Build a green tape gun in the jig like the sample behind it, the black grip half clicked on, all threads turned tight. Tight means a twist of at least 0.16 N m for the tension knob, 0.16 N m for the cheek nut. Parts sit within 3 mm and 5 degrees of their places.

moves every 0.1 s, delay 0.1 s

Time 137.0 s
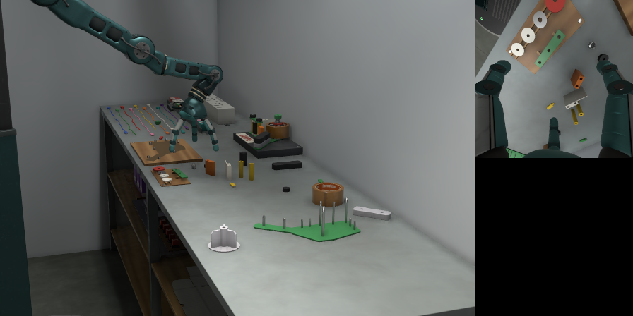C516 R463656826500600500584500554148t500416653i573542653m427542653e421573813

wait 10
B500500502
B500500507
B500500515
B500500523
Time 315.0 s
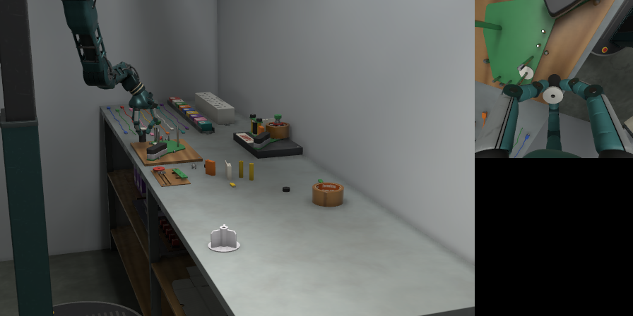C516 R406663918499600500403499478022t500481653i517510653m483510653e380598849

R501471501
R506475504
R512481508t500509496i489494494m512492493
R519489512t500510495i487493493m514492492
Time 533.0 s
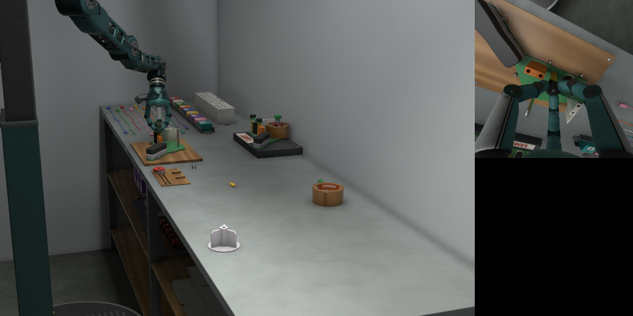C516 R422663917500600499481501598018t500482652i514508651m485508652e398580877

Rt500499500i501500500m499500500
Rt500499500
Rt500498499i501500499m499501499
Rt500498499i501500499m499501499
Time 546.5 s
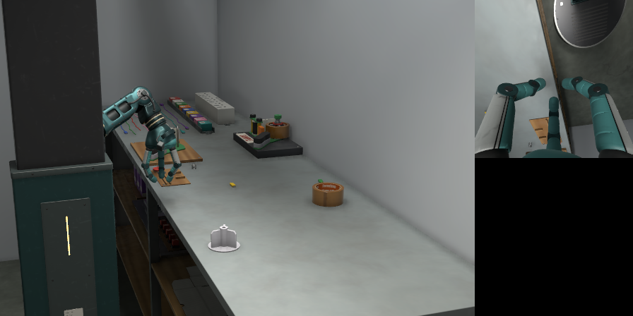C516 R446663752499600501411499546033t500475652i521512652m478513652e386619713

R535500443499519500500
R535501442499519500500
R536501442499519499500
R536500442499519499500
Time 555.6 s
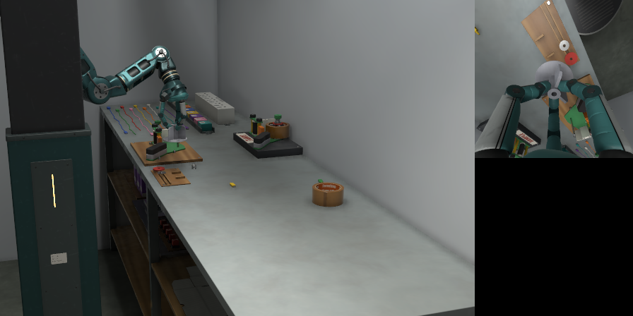C516 R443644853500600500427500569015t500485652i514508652m485509652e379607830

Ri485494492m517489490 B576500496
Ri485494492m517489490 B576500497
Ri485494492m517489490 B574500496
Rt499511494i485494492m516489490 B573500496
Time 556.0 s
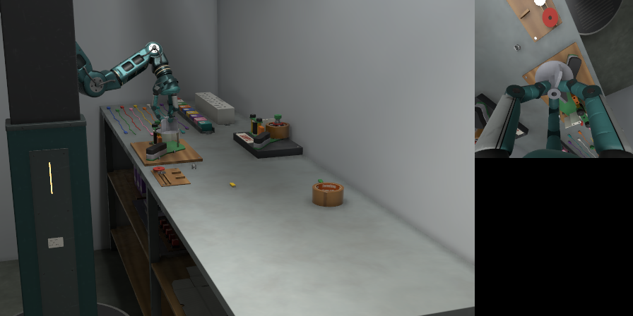C516 R433644883500600500428500570015t500485652i514508652m485509652e370607860

Rt499511494i485494492m517489490 B571500497
Rt499511494i485494492m517489490 B568500497
Rt499511495i485494493m517489490 B565500497
Rt499511495i485494492m517489490 B561499497
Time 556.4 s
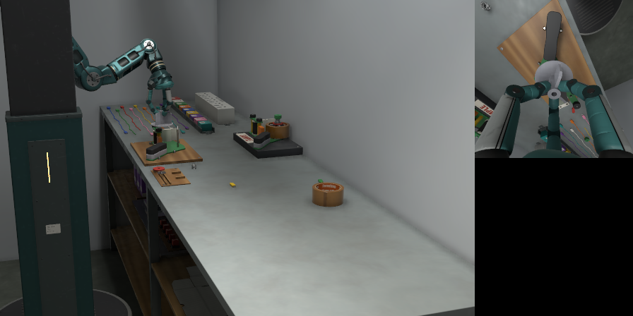C516 R425644910500600500429500570015t500485652i514508652m485509652e362607888

Rt499511495i485494492m517489490 B558499497
Ri485494492m516489490 B553500499
Rt499511495i485494493m516489490 B549500500
Rt499511495i485494493m516489490 B544500499
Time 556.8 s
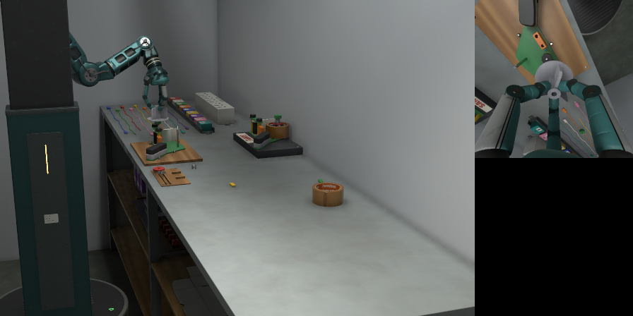C516 R419644932500600500429500571015t500485652i514508652m485509652e356607909

Rt499511494i485494492m516489490 B539500498
Rt499511494i485494492m516489490 B534500499
Rt499511494i485494492m516489490 B528500499
Rt499511495i485494492m516489490 B523500499
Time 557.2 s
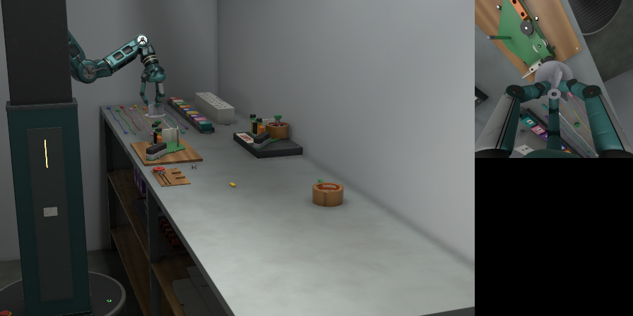C516 R414644947500600500430500571015t500485652i514508652m485509652e352607923

Rt499511495i485494492m516489490 B517500499
Rt499511495i485494492m516489490 B511500499
Rt499511495i485494492m516489490 B505500500
Rt499511495i485494492m516489490 B502500496
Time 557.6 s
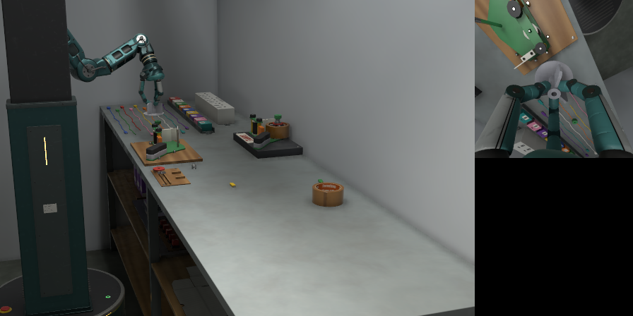C516 R413644953500600500430500571015t500485652i514508652m485509652e350607928

Rt499511495i485494492m516489490 B502500486
Rt499511494i485494492m517489490 B505500473
R500500500t499511494i485494492m517489489 B508499460
Rt499511494i485494492m517489489 B510499450
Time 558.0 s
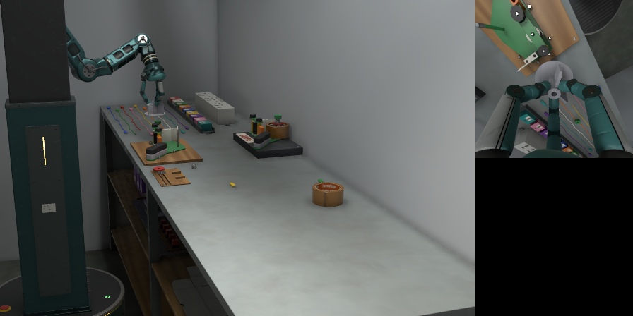C516 R416644949500600500433499575015t500485652i514508652m485509652e353607928

Rt499511495i485494492m516489490 B511499441
R501500499t499511495i485494492m516489490 B513499434
R501500498500501500500t499511495i485494492m516489490 B514499427
Rt499511494i485494492m516489490 B515499422
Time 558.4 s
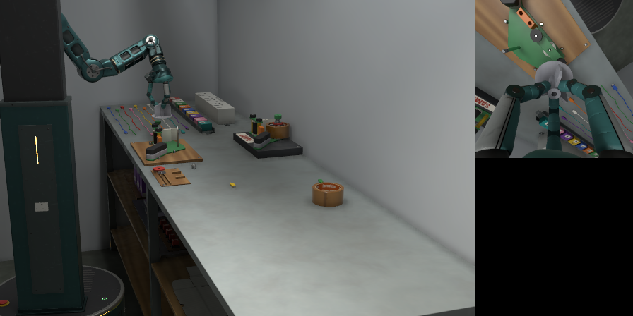C516 R426644936500600500448500585015t500485652i514508652m485509652e360607926

Rt499511494i485494492m516489490 B515499420
Ri485494492m516489490 B515499420
Rt499511495i485494492m516489490 B515499421
Rt499511495i485494492m516489490 B515499425
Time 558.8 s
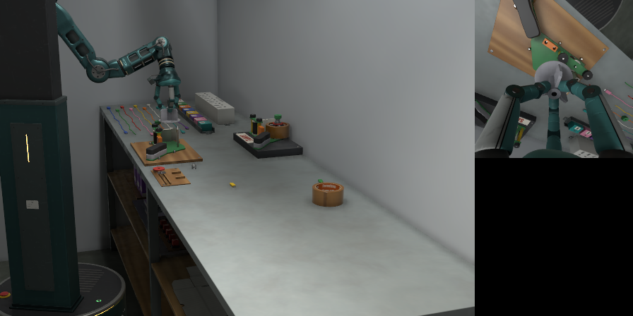C516 R434644916500600500470500595015t500485652i514508652m485509652e368607922

Rt499511495i485494492m516489490 B514499430
Rt499511495i485494492m516489490 B512499438
Rt499511495i485494492m516489490 B510499447
Rt499511495i485494492m516489490 B508499458
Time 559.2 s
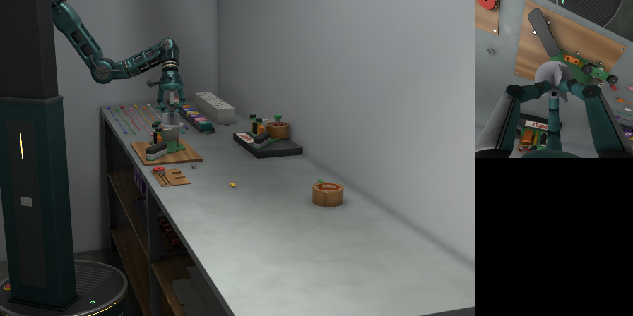C516 R437644898500600500489500599015t500485652i514508652m485509652e373607917

Rt499511494i485494492m516489490 B506499469
R500499501t499511494i485495492m516489490 B503499481
Rt499511494i485495492m516489490
R499500501500499500500t499511495i485495492m516489490
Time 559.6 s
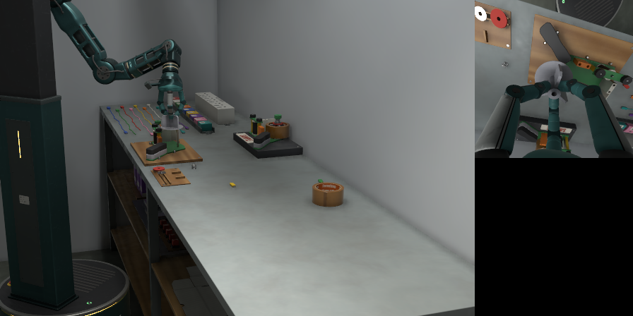C516 R438644891500600500497500600015t500485652i514508652m485509652e375607915

R499500500t499511495i485495492m516489490
Rt499511495i485495492m516489490
Rt499511495i485495493m516489490
Rt499511495i485495493m516489490
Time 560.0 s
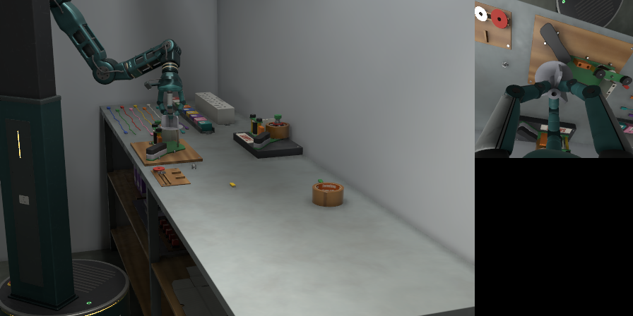C516 R437644891500600500496500600015t500485652i514508652m485509652e375607916

Rt499511495i485495493m516489490
Rt499511494i485495492m516489490
Rt499511494i485495492m516489490
Rt499511495i485495492m516489490
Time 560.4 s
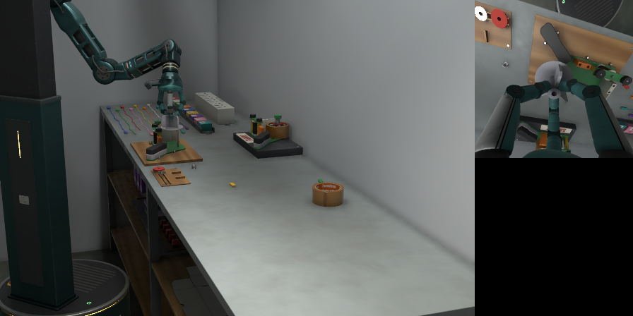C516 R437644891500600500496500600015t500485652i514508652m485509652e375607916

Rt499511495i485495492m516489490
R501500505500499500500t499511495i485495493m516489490
R502500513500497500500t499511495i485495493m516489490
R503499526500494499500t499511495i485495493m516489490
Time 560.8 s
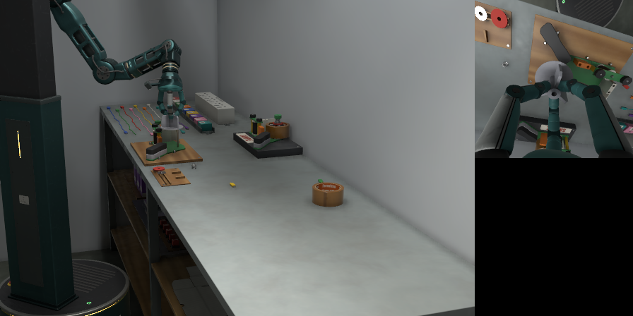C516 R438644892500600500495500600015t500485652i514508652m485509652e375607917

R504499538500492499500t499511495i485495493m516489490
R505499544500491499500t499511494i485495492m516489490
R505500543500491499500t499511494i485495492m516489490
R504502533500493499500t499511494i485495492m516489490
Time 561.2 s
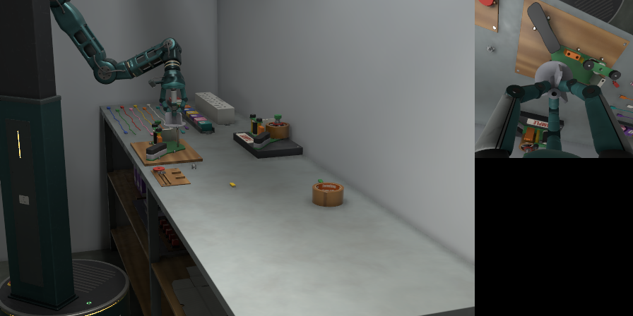C516 R440644908501600500484500599015t500485652i514508652m485509652e374608923

R502505520501496500500t499511495i485495493m516489490
R501506509501498500500t499511495i485495493m516489490
R501505504t499511495i485495493m516489490
Rt499511495i485495493m516489490
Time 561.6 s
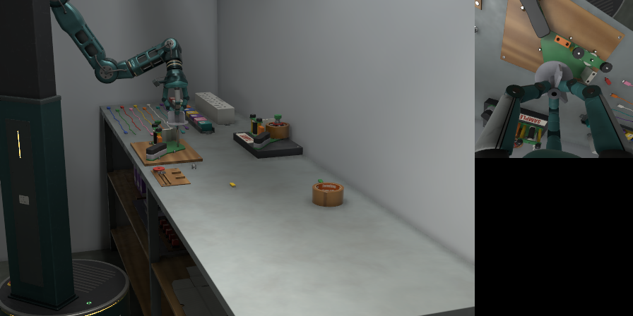C516 R440646916502600500478500598015t500485652i514508652m485509652e373608926

R500501500t499511495i485495492m516489490
Rt499511495i485495492m516489490
Rt499511495i485495493m516489490
R500500500t499511495i485495493m516489490
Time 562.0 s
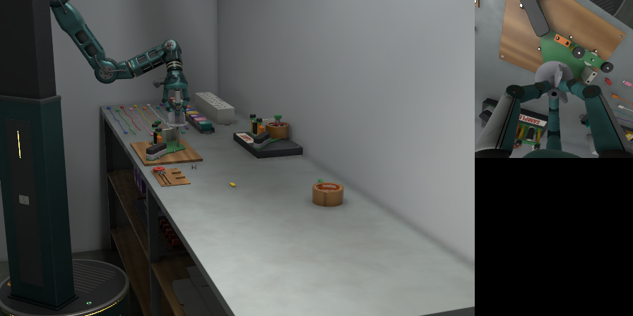C516 R440646916502600501478500598015t500485652i514508652m485509652e373608925

Rt499511495i485495493m516489490
Rt499511494i485495492m516489490
Rt499511494i485495492m516489490
Rt499511494i485495492m516489490
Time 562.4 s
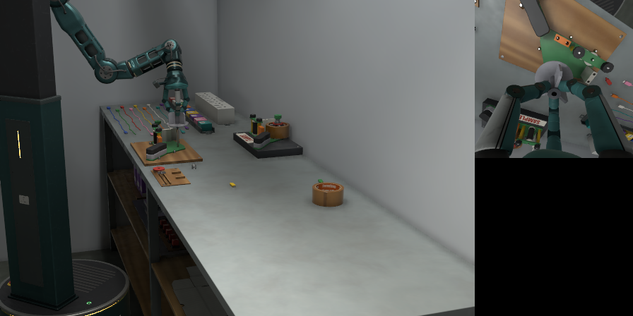C516 R440647916502600501478500598015t500485652i514508652m485509652e373608926

Rt499511495i485495493m516489490
Rt499511495i485495493m516488490
R500501500t499511495i485495493m516488490
R500502500499500501500t499511495i485495493m516488490
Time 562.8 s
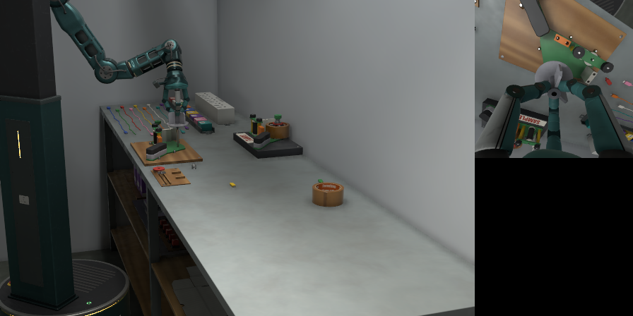C516 R440647916502600501478500598015t500485652i514508652m485509652e373608926

R500503500t499511495i485495493m516488490
R500503501500499501500t499511495i485495493m516488490
R500504501500499501500t499511495i485495493m516488490
R499505500t499511494i485495492m516488490
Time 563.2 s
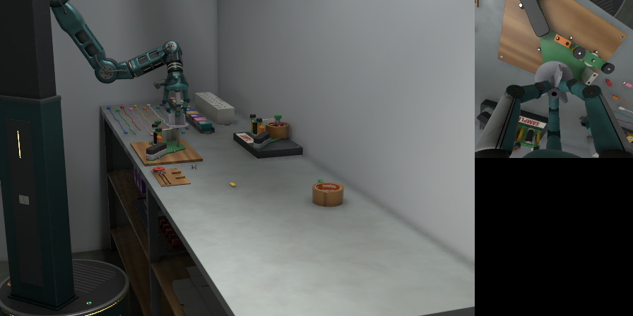C516 R440648916500600500477500597015t500485652i514508652m485509652e373608926

R500506500t499511494i485495492m516488490
R500508500t499511495i485495493m516488490
R500514500t499511495i485495493m516488490
R499522500t499511495i485495493m516488490
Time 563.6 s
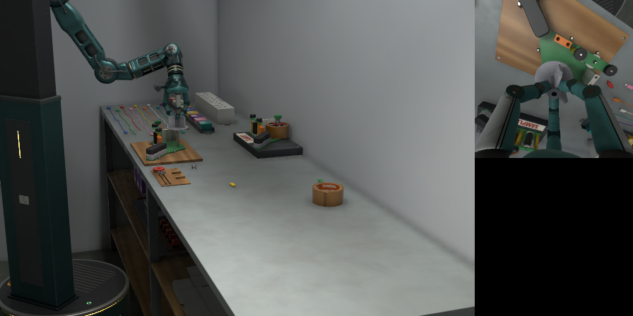C516 R441652916500600500477500597015t500485652i514508652m485509652e372608926

R499528500t499511495i485495493m516488490
R500531500t499511495i485495493m516488490
R500529500t499511495i485495493m516488490
R500524500t499511494i485495492m516488490
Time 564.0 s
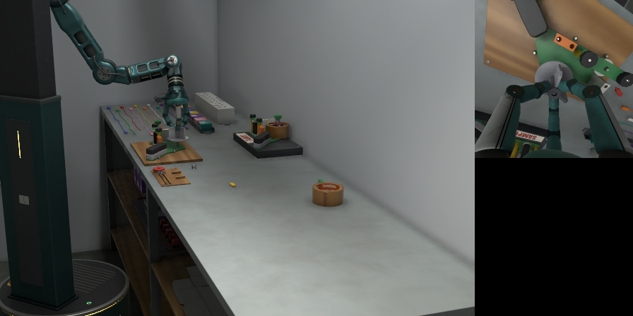C516 R440664916500600500477500597015t500485652i514508652m485509652e371609925

R500517500t499511494i485495492m516488490
R500511500t499511495i485495493m516488490
R500505500t499511495i485495493m516488490
Rt499511495i485495493m516488490
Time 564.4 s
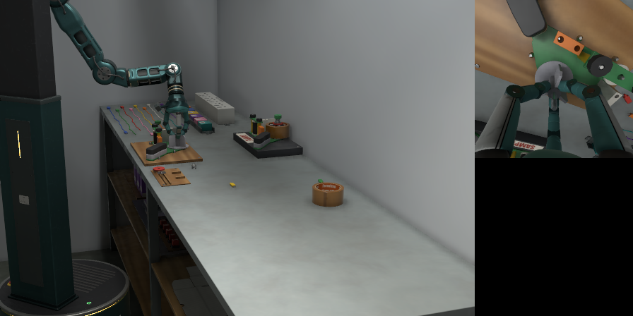C516 R440670916500600500477500597015t500485652i514508652m485509652e371609925

R500500500t499511495i485495493m516488490
Rt499511495i485495493m516488490
Rt499511495i485495493m516488490
Rt499511495i485495493m516488490
Rt499510495i486495493m515489491
Rt500505498i493498497m507494496
Rt500499500i500500501m500500501
Ri501500500m499500500
Rt500499500i501501500m499501500
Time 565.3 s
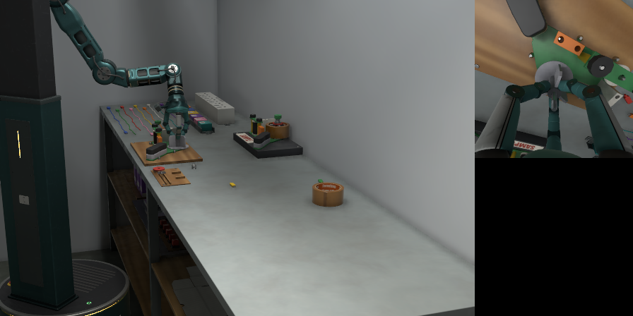C516 R440670916500600500477500597019t500483652i515509652m483510652e371609925

Rt500498499i502501499m499501499
Rt500497499i503502499m498501499
Rt500494500i504503500m495503500
Rm497502501
hold
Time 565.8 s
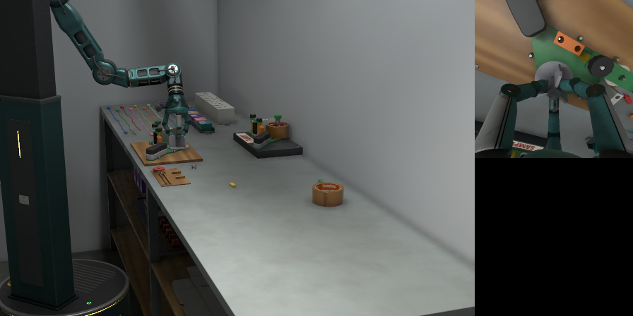C516 R440670916500600500477500597029t500478652i519511652m480512652e371609925

hold
hold
R500492500t500496500i504502500m498501499
R500484499t500490500i508505500m493504499
R501483491500502500500t500487500i512507500m489506500
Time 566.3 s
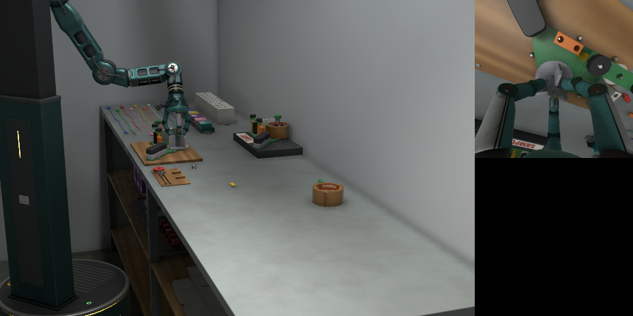C516 R440667916500600500477500597037t500473652i523513652m477513652e371609925

R502487480500504500500
R503489465500506500500
R503491452500508500500
R501492443500510500500
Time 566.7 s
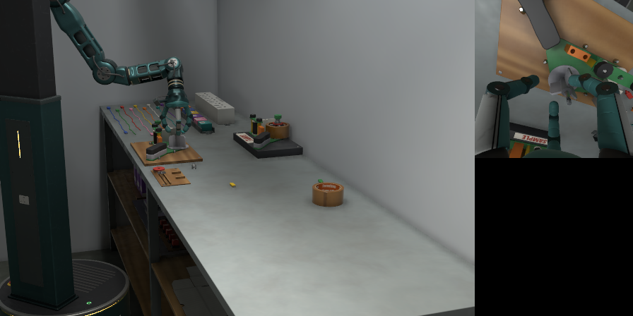C516 R442662903500600500486500599057t500463652i532519652m469518652e373608920

R498492440500511500500
R494491439500510500500
R491491439499510500500
R488491439499510500500
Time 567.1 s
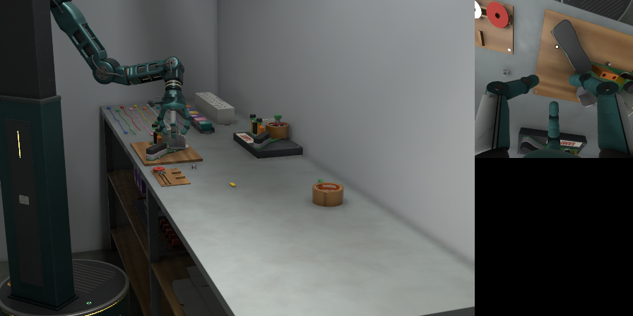C516 R440658877500600500501500600057t500463652i532519652m469518652e376606910

R484491440499510500500
R481491442500510500500
R480493446500510500500
R482496456499508500500
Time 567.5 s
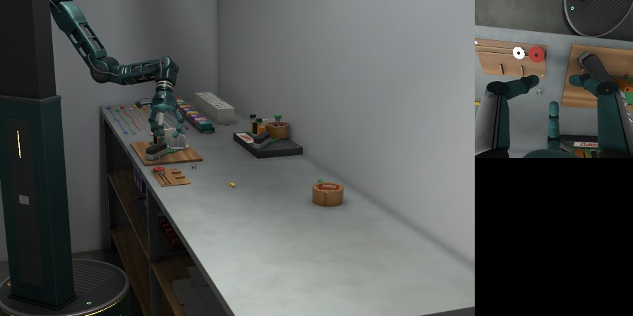C516 R433655853500600501515499599057t500463652i532519652m468518652e376603898

R485500469499506500500
R491504483
R496506493
R499504498
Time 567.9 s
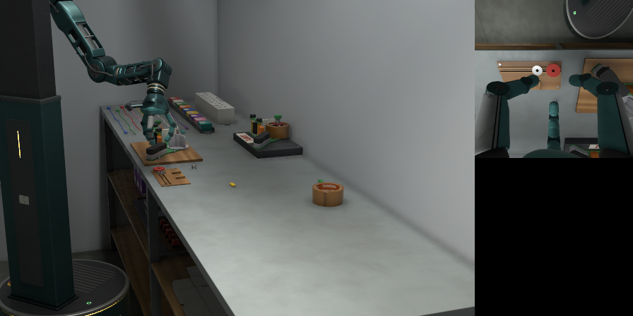C516 R429656843500600500521500598057t500463652i532519652m468518652e375602894

hold
hold
hold
R500502501
R500508501e501508500
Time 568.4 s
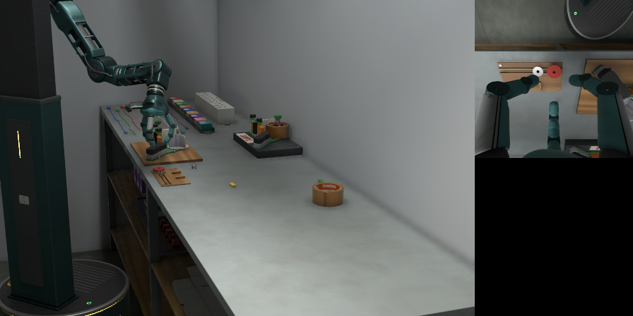C516 R429656843500600500521500598057t500463652i532519652m468518652e375602894

R500517501e501516500
R500523500e501521500
R500526500e501521500
R500523500500501500500e501520500
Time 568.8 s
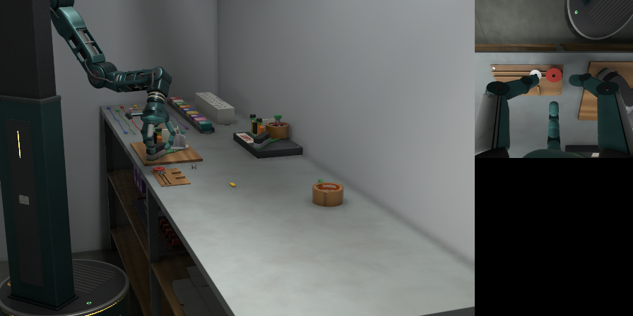C516 R429665843500600500521500598057t500463652i532519652m468518652e375609894

R500520500e501520500
R500519500500500500500e501521500
R499519500e500522500
R500516500e500522500
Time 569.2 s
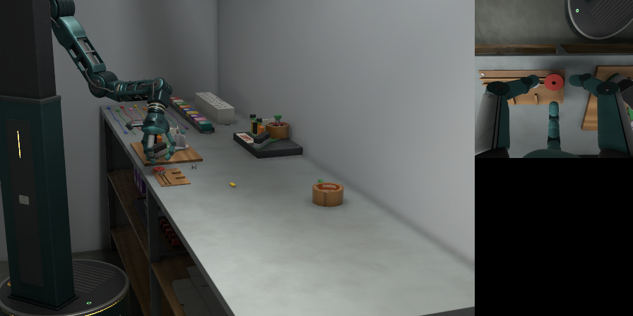C516 R428674843500600500521500598057t500463652i532519652m468518652e375618894

R500509500e500514500
R500502500
hold
hold
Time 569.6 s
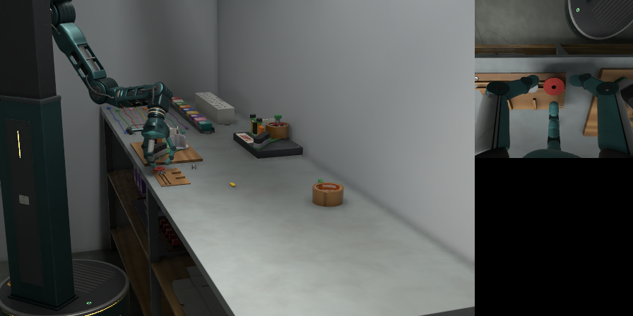C516 R429676843500600500521500598057t500463652i532519652m468518652e375622894

hold
R500507500
R501513501
R500513501
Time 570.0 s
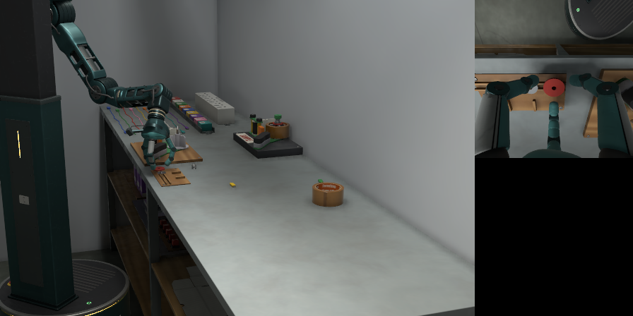C516 R429679843500600500521500598057t500463652i532519652m468518652e375622894

R500509500
hold
R500501500
hold
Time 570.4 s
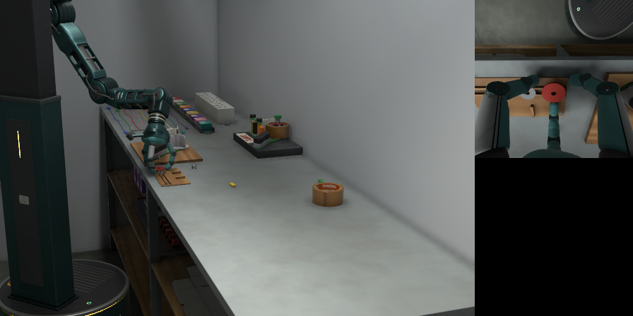C516 R429681843500600500521500598057t500463652i532519652m468518652e375622894

hold
Rt500504500i496498500m504498500
hold
Rt500504500m504497500
Rt500504500i496498500m504498500
Rt500504500m504498500
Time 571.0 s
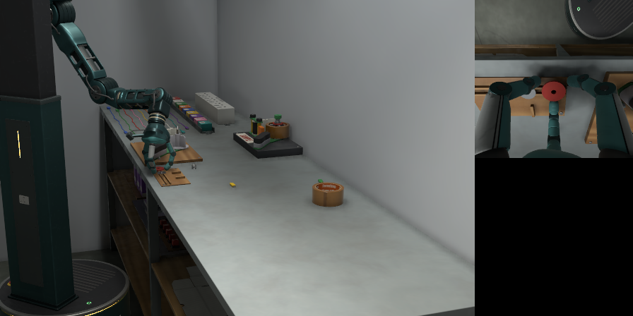C516 R429681843500600500521500598049t500468652i529517652m472516652e375622894

Rt500504500i496498500m504498500
Rt500504500i496498500m504498500
Rt500504500m504498500
Rt500504500i496498500m504497500
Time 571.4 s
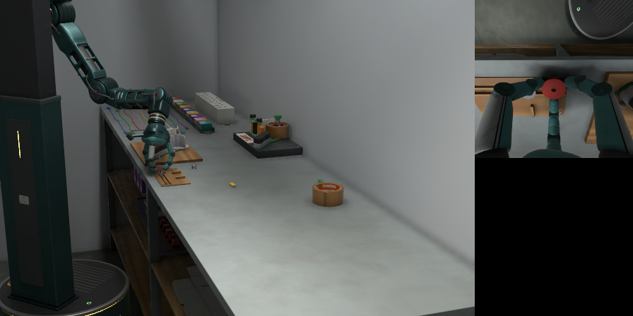C516 R429681844500600500521500598039t500473652i525514652m477513653e375622894

Rt500501499i498499499m503498498
Rt500505498i492496497m508495496
Rt500510496i487493494m513493494
Rt500511496i487492494m513493494
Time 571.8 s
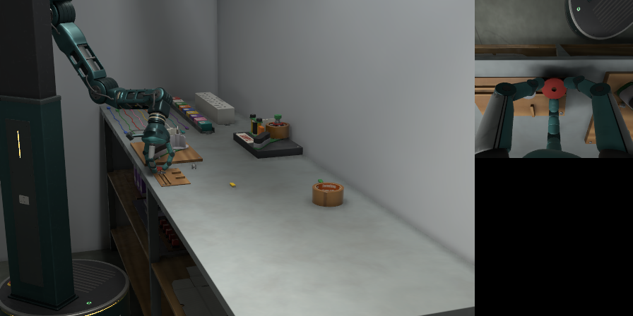C516 R429681844500600500521500598035t500474652i523513652m479512652e375622894

hold
Ri488493495
Rm512493495
hold
R500497500
R500492500
R500486502
